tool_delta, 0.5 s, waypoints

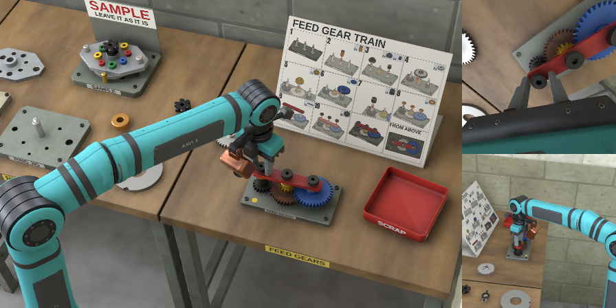R -44 1466 1177, 0 100 0, 77 0 -64, 35. Camera 1565, -6 77 64, 100 8 0

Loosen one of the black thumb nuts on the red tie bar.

R500500500500500507488
